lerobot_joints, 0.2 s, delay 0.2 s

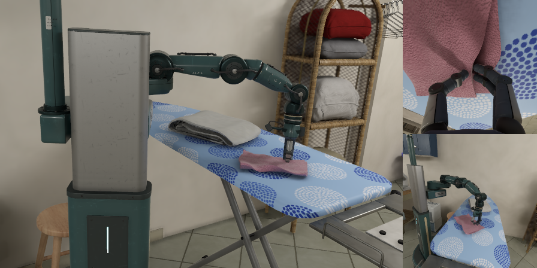R joints 55 35 80 36 -6 66 -71, 124 -566 918, -9 3 -100, 96 -28 -9, 7, tips 0 -9 119, 10 13 121, -10 12 121. Torso joints 788. Camera -1167 -163 1385, 95 -8 -29, -6 -100 6
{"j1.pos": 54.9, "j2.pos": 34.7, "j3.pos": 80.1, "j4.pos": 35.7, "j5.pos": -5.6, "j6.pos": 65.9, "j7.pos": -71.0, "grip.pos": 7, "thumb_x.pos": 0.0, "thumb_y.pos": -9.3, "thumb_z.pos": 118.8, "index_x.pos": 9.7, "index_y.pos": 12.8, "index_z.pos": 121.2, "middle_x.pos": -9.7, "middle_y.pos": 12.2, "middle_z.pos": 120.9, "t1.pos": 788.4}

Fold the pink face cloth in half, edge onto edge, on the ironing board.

{"j1.pos": 55.9, "j2.pos": 32.6, "j3.pos": 80.8, "j4.pos": 34.6, "j5.pos": -7.5, "j6.pos": 67.2, "j7.pos": -69.2, "grip.pos": 0, "thumb_x.pos": 0.0, "thumb_y.pos": 4.4, "thumb_z.pos": 113.7, "index_x.pos": 9.7, "index_y.pos": -1.5, "index_z.pos": 116.5, "middle_x.pos": -9.7, "middle_y.pos": -0.8, "middle_z.pos": 117.2, "t1.pos": 788.4}
